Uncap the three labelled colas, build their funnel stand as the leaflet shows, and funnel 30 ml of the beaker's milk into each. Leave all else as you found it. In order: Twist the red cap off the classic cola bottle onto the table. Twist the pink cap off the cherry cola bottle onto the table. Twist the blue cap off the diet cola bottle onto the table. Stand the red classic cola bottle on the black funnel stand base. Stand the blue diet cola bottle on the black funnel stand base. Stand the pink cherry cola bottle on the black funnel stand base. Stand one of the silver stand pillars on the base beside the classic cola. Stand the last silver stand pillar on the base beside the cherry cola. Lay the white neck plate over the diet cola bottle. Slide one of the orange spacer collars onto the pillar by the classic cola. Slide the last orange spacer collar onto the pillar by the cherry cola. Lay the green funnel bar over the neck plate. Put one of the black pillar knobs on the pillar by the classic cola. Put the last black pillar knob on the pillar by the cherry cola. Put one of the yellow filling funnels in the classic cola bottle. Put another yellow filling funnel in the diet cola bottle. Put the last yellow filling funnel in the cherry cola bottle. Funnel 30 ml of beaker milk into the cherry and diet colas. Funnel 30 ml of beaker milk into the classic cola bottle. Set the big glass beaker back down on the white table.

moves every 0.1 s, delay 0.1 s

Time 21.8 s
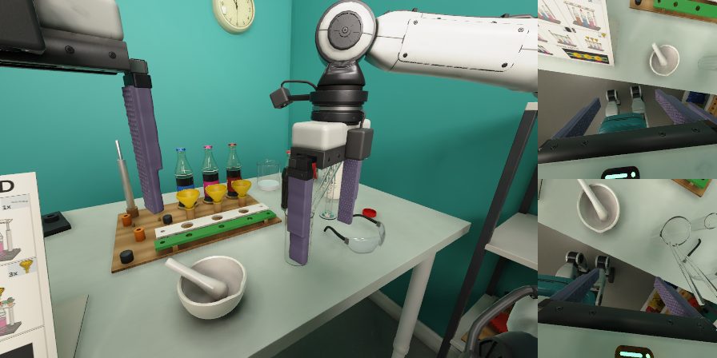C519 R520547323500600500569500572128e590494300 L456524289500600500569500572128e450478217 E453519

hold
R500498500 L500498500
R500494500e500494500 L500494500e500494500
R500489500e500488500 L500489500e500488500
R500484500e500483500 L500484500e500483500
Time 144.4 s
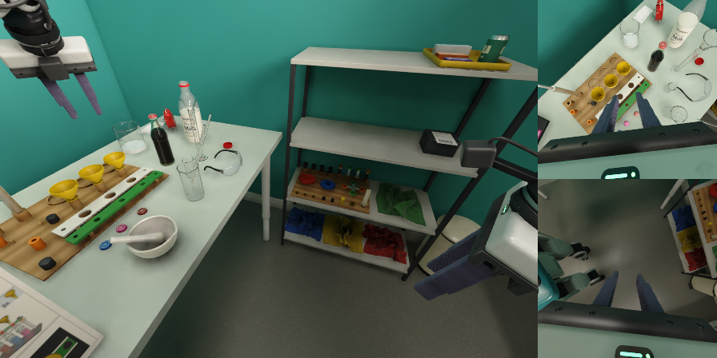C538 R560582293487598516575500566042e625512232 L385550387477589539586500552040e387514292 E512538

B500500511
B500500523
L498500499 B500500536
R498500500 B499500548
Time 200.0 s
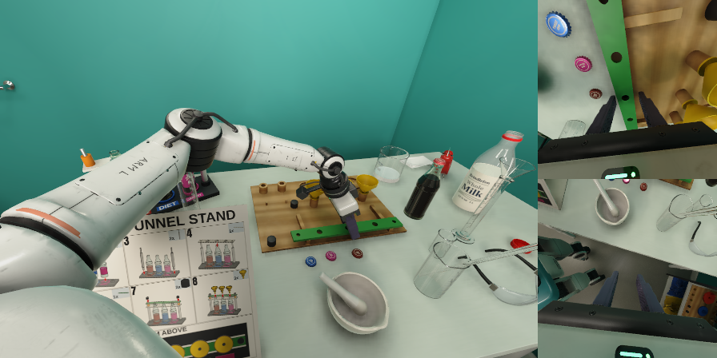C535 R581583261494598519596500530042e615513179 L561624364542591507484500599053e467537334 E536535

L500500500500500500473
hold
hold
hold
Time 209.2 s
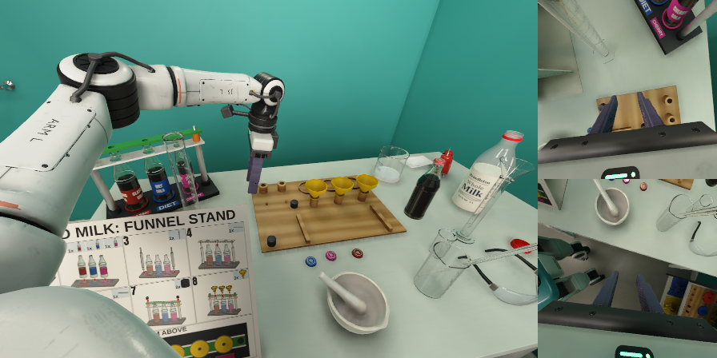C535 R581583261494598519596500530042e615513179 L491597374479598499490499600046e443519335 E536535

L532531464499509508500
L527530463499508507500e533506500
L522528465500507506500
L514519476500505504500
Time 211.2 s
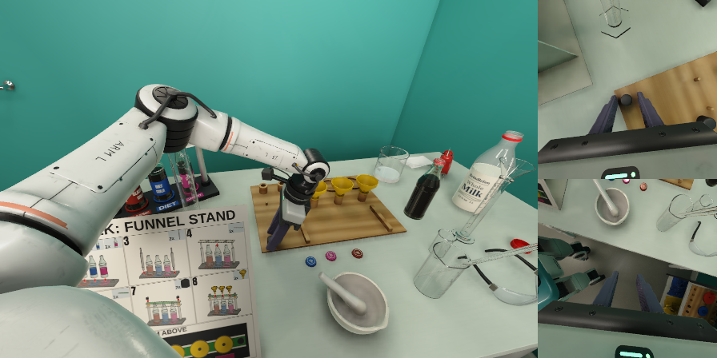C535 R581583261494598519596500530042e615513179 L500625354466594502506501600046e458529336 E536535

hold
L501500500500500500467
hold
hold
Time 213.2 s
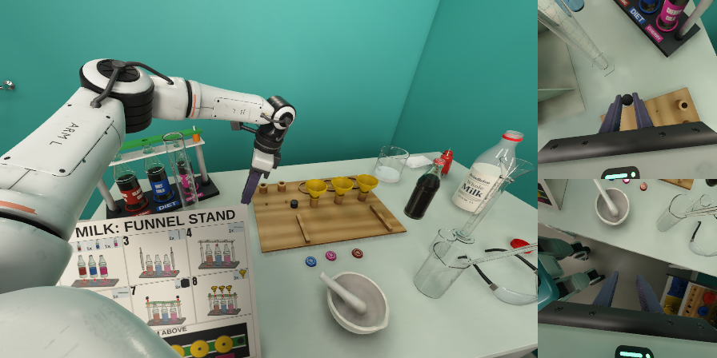C535 R581583261494598519596500530042e615513179 L478599377466594500503501600024e441519334 E536535

L457470525500501500500
L455471522500502500500
L453471519500503501500
L452471517
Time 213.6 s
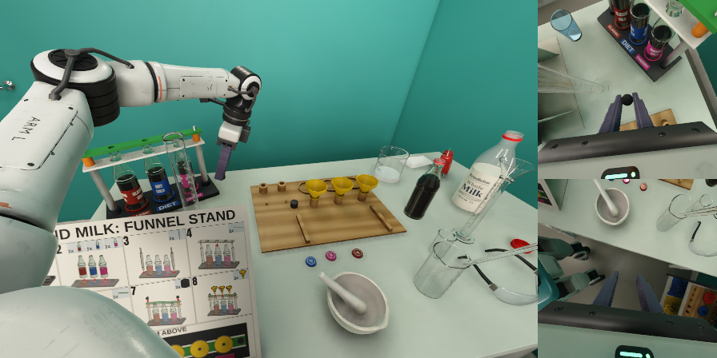C535 R581583261494598519596500530042e615513179 L458586388467594501505501600024e429516332 E536535

L451472514501502501500
L450474511
L449475508
L448476505e479495490
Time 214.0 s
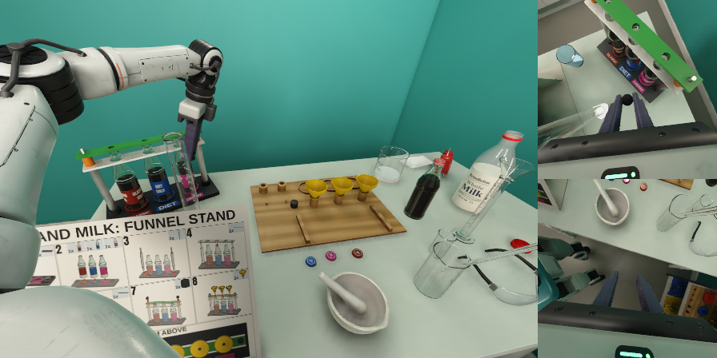C535 R581583261494598519596500530042e615513179 L436574393467594502507500600024e418515328 E536535

L447477503500499501500
L446478500500497501500
L445481498500496501500
L444483495500495501500e482507492
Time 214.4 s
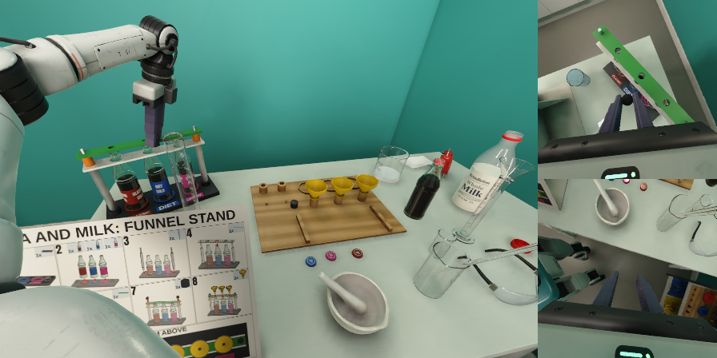C535 R581583261494598519596500530042e615513179 L412564394467594501504500600024e409514323 E536535

L444485493500493501500
L444489491500490501500
L445492489500487501500
L449495487500485501500
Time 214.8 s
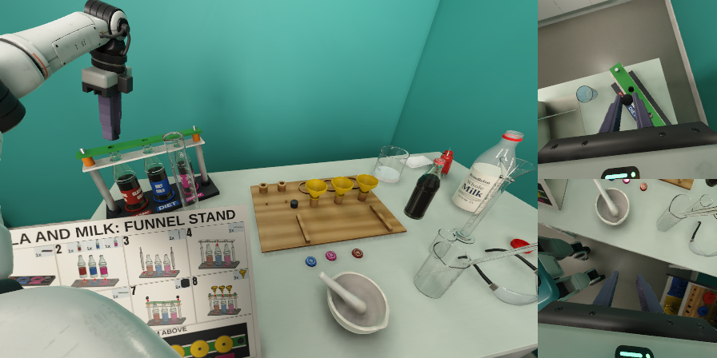C535 R581583261494598519596500530042e615513179 L387559390467594496489500599024e403516321 E536535

L456498487500485501500
L471501491500489501500
L485503496500494501500
hold
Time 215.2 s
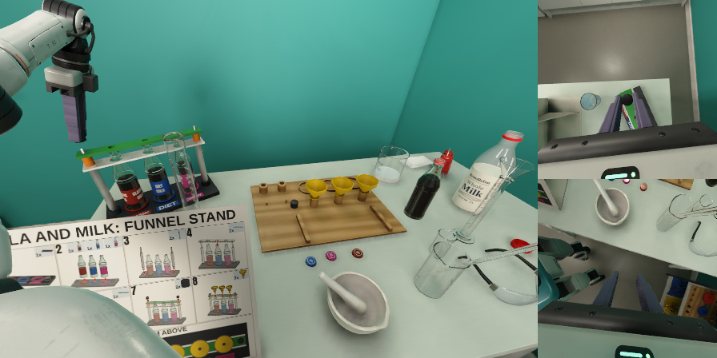C535 R581583261494598519596500530042e615513179 L373559386468594490473501596024e403517321 E536535

L499500500500499501500
hold
hold
hold
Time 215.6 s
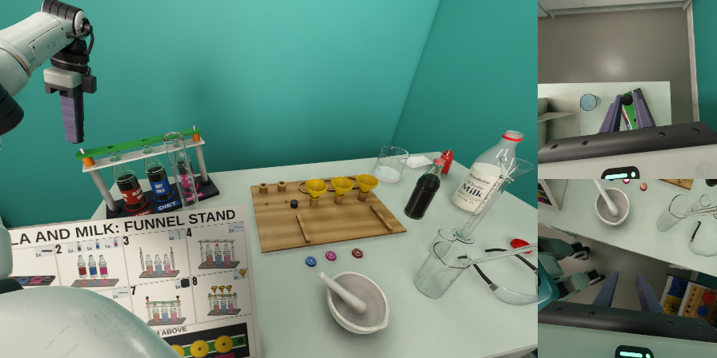C535 R581583261494598519596500530042e615513179 L372559386467594490472500596024e403517321 E536535

L501503500
L501506499
L501508499
L501510499
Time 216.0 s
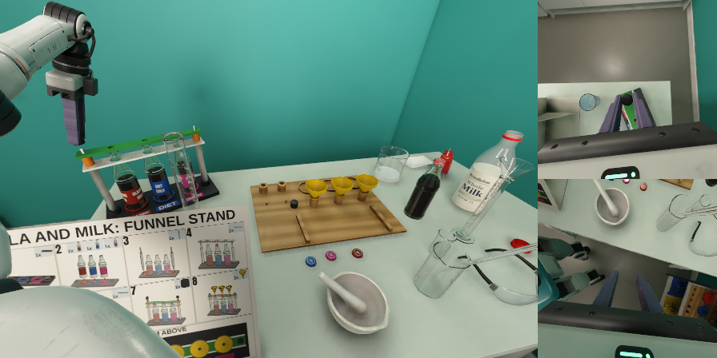C535 R581583261494598519596500530042e615513179 L373562386467594490472500596024e402518320 E536535

L501510499
L500509499
L499508500
L500509500
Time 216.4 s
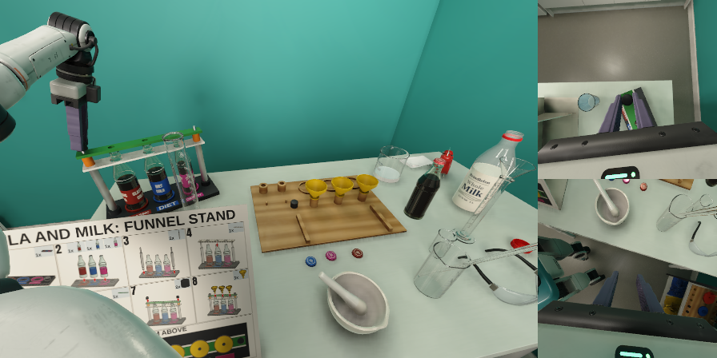C535 R581583261494598519596500530042e615513179 L373566385467594490472500596024e399520319 E536535

L500509500
L500508500
L499510500
L498511501
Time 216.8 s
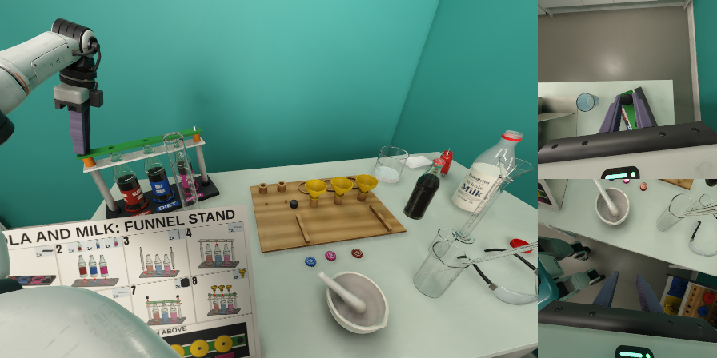C535 R581583261494598520596500530042e615513179 L373567386467594491472500596024e398522319 E536535

hold
hold
hold
L497514500
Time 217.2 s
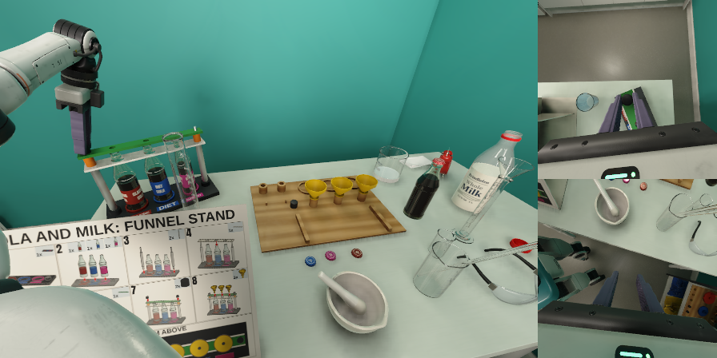C535 R581583261494598520596500530042e615513179 L373567386466594491472499596024e398521320 E536535

L497517500
L496520500
L495522501
hold
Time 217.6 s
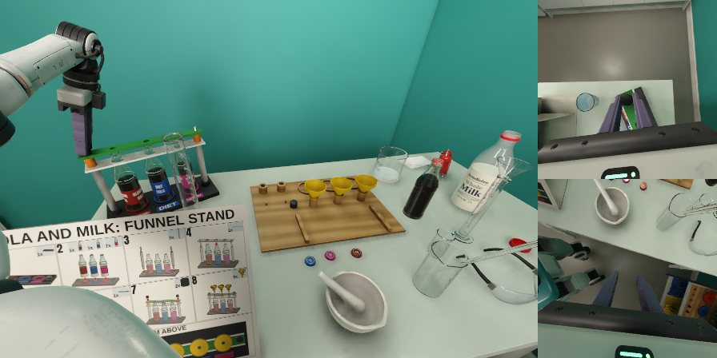C535 R581583261494598520596500530042e615513180 L374568386465593491472499596024e398522320 E536535

L494523502
hold
hold
L494519501
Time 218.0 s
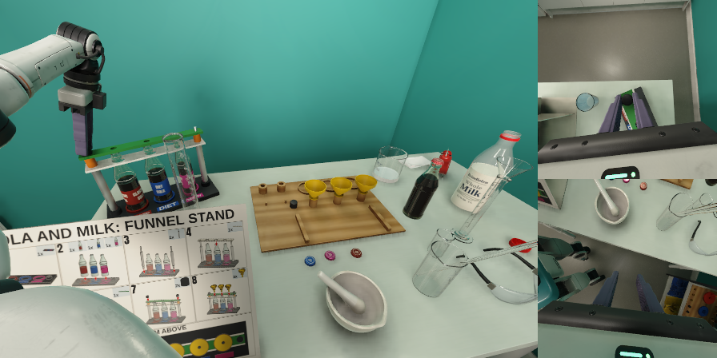C535 R581583261494598520596500530042e615513180 L374568386465593491472499596024e398522321 E536535

L494515501
L494509502
L495504501
L497502500
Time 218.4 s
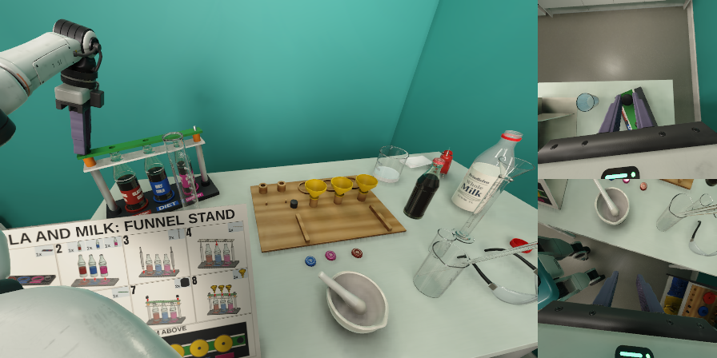C535 R581583261494598520596500530042e615513179 L373567385467594490472500596024e399521319 E536535

L499500500500500499515
hold
hold
hold
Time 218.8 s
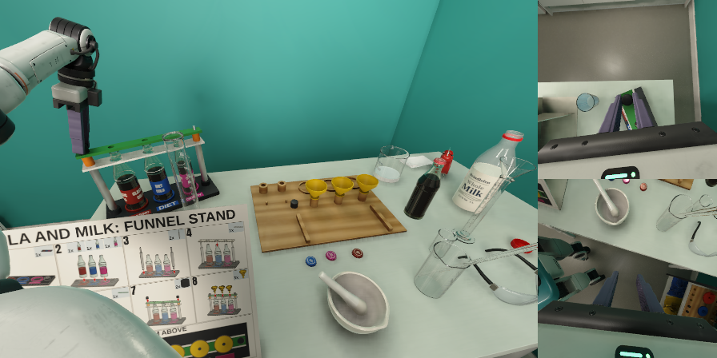C535 R581582261494598519596500530042e615513179 L373567385468594490472500596035e399521319 E536535

hold
hold
hold
hold
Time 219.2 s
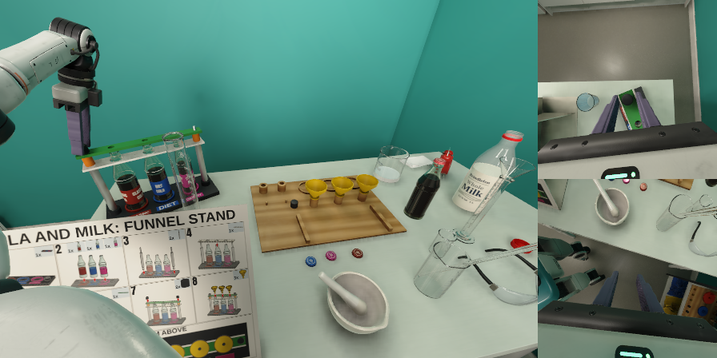C535 R581583261494598519596500530042e615513179 L373567385468594490472500596039e399521319 E536535

L501496501
L503491501
L506484502
L507478503
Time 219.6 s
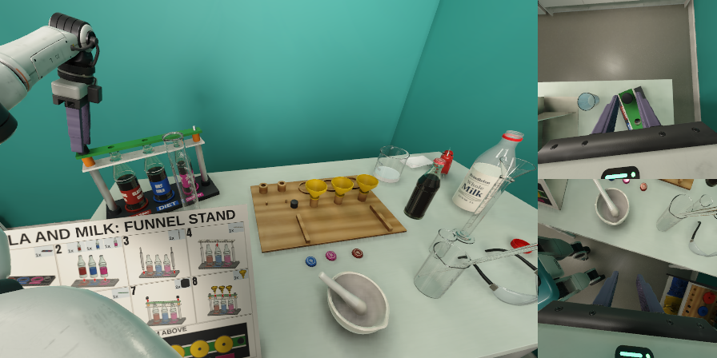C535 R581583261494598519596500530042e615513179 L374563386468594490472500596039e401519320 E536535

L508476506500502502500
L508478511499505503500
L507484520498510506500
L506490526498514509500
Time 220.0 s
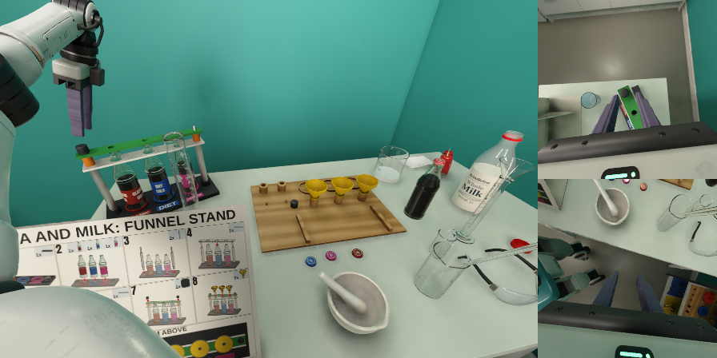C535 R581583261494598519596500530042e615513179 L378554391463592492480501598039e413513325 E536535

L504493521499511509500
L502494512500507506500
L500497505500503503500
L500499502
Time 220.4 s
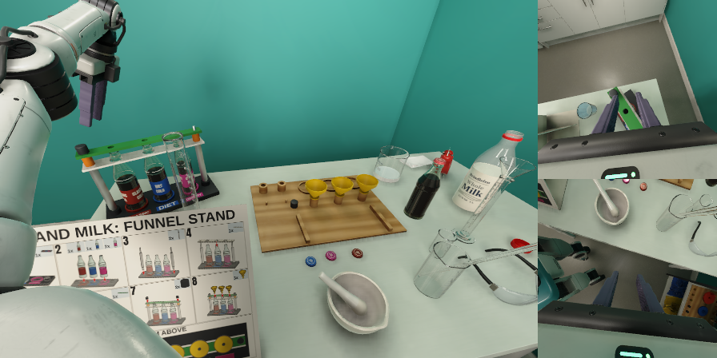C535 R581583261494598519596500530042e615513179 L379551397453588496491500600039e420513329 E536535

hold
hold
hold
hold
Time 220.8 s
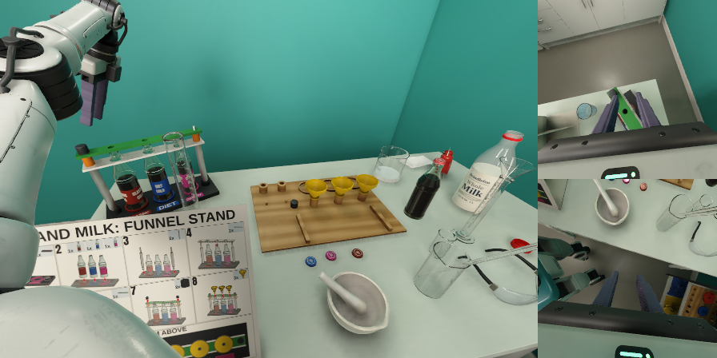C535 R581583261494598519596500530042e615513179 L379551397453588496491500600039e421513329 E536535

L499501500
hold
hold
hold
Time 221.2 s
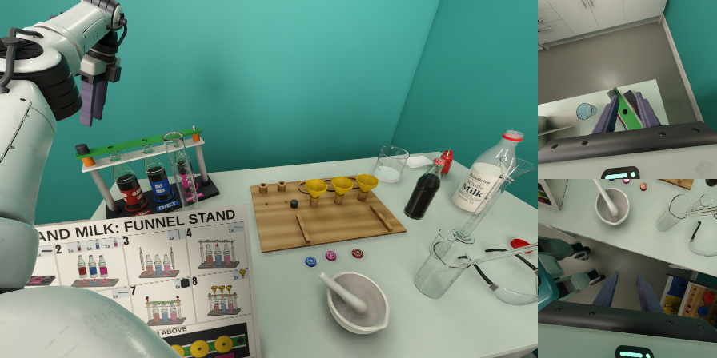C535 R581583261494598519596500530042e615513179 L379552397453588496491500600039e421513329 E536535

B496500496
B486500484
B473501468
R499499497 L500498498 B460502453
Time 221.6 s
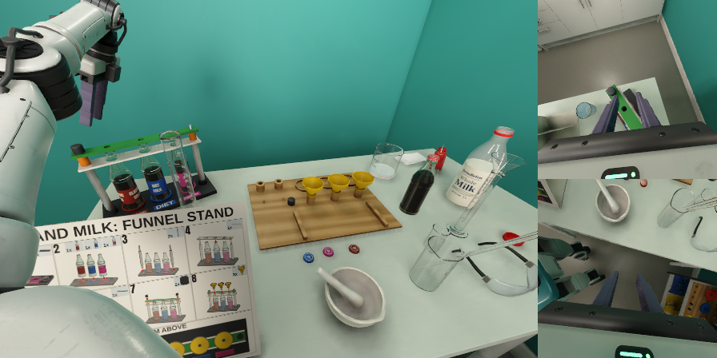C536 R581583260494598519596500530042e615513178 L379552397453588495491501600039e421513328 E536535

R500499497 L501499499501501500500 B451502442
B446503436
B445503435
B448503438
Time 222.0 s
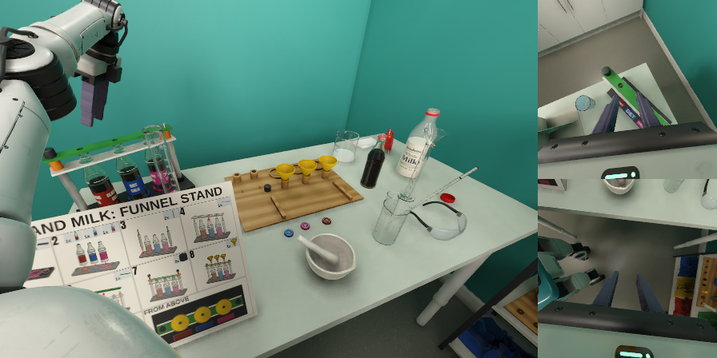C535 R581583260494598520596500530042e615513179 L379552397453588496492500600039e419513328 E536535

B455503445
B465502457
L500501501 B478501473
R500501502 L499501501 B492500489
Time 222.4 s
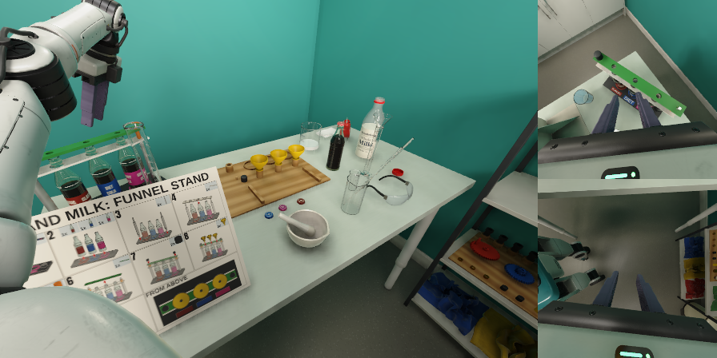C535 R581583261494598520596500530042e616513179 L380551397453588497492500600039e419513328 E536535

R500501503 B508500491
B523500481
B537499466
L504500502 B548498455
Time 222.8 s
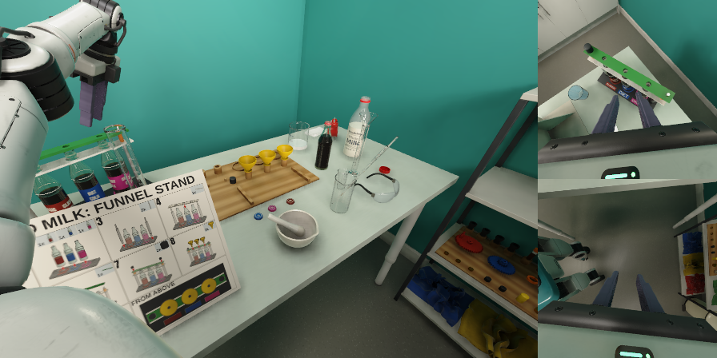C535 R581583261494598520596500530042e616513179 L379552397454589497492500600039e419513328 E536535

R502501500 B554497449
L502500501 B555497448
R500500499 B552497451
B544498458
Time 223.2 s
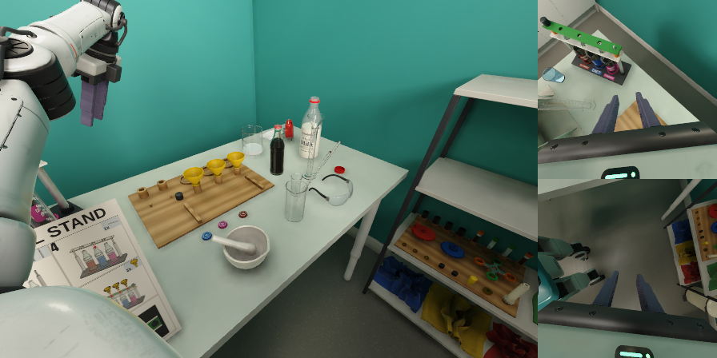C536 R581583260494598519596500530042e615513178 L380552397453588496492500600039e419513328 E536535

B531499469
L497499498 B516500484
R498499499 L495499497 B505500499
B502500513
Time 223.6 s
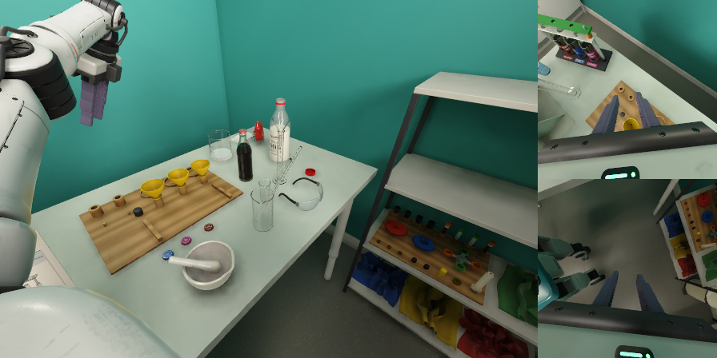C535 R581583260494598519596500530042e615513179 L379552397453588496492500600039e419513328 E536535

B506500525
L500501501500499500500 B512500537
R500500502 B517501548
L499501500 B520501558
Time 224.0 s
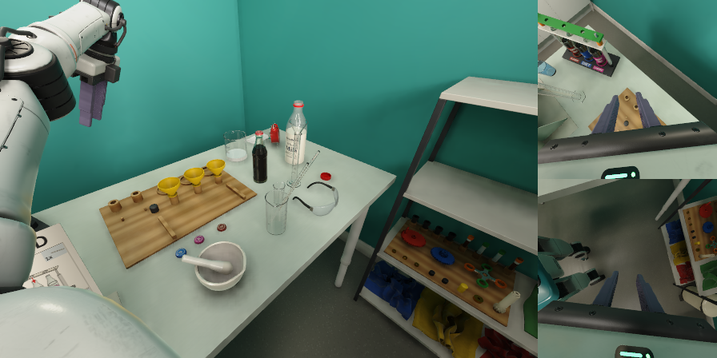C535 R581583261494598519596500530042e615513179 L379552397453588496491500600039e419513328 E536535

R499500501 B522501565
L498500499 B523501570
B524502573
B524502574
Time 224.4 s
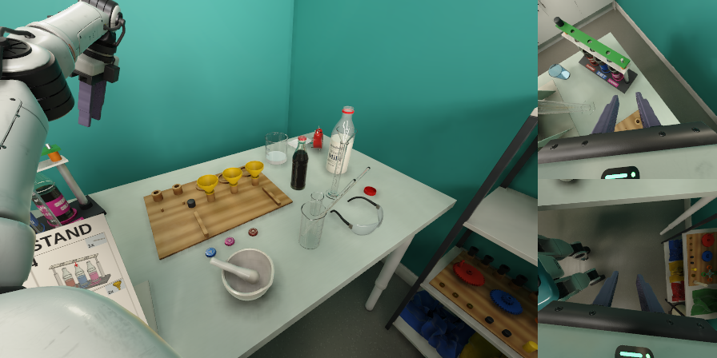C535 R581583261494598519596500530042e615513179 L378551397453588496491500600039e418513328 E536535

B524502572
B523501568
B520501562
L501500500 B517501554
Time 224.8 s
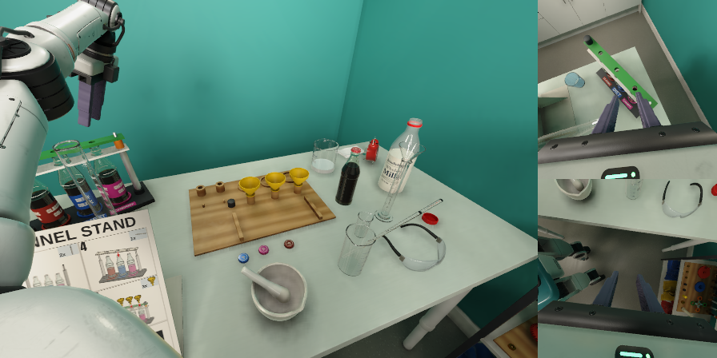C535 R581583261494598519596500530042e615513179 L378552397453588496491500600039e418513328 E536535

B514501544
B511500533
L501499500 B507500521
L502499500
